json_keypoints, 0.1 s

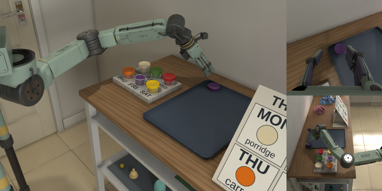R 955 8 103, 61 -6 -79, -9 -100 0, 68. Base. Camera 293 -852 629, 33 77 -54, 92 -40 0
{"arm": {"points": [881.3, 15.0, 197.9, 958.6, 52.2, 103.1, 950.4, -35.5, 103.0]}, "base": [0.0, 0.0, 0.000]}

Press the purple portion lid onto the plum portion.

{"arm": {"points": [914.3, -4.2, 176.3, 995.6, 25.1, 82.1, 979.0, -61.4, 82.0]}, "base": [-0.3, 0.2, 0.000]}
